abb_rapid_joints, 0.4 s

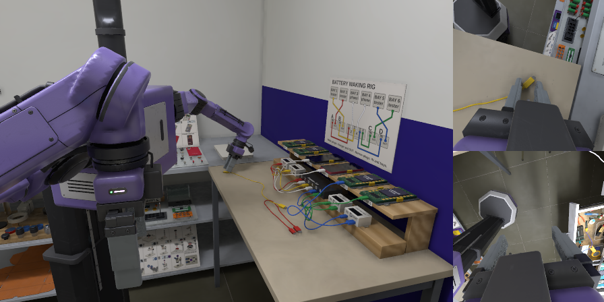R joints 135 106 75 142 -4 -159 86, 280 -359 315, 0 0 -100, 42 -91 0, 94. L joints 99 96 42 58 -42 -100 -160, 167 709 26, -38 -24 -89, -53 85 0, 29. Torso joints 772. Base. Camera 479 -655 556, -22 93 -30, 97 22 -1
T_ROB_R: MoveAbsJ [135.2,106.1,75.1,141.6,-3.9,-159.0,85.8], vmax, fine, tool0;
T_ROB_R: g_MoveTo 94.0;
T_ROB_L: MoveAbsJ [98.9,96.2,42.0,57.6,-42.1,-100.4,-160.3], vmax, fine, tool0;
T_ROB_L: g_MoveTo 28.7;
Set_torso [772.1];
Set_base [0.0,0.0,0.0];

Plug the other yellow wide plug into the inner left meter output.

T_ROB_R: MoveAbsJ [135.3,106.0,74.9,141.5,-4.1,-158.8,85.8], vmax, fine, tool0;
T_ROB_L: MoveAbsJ [98.4,105.7,62.8,72.4,-38.5,-120.1,-124.1], vmax, fine, tool0;
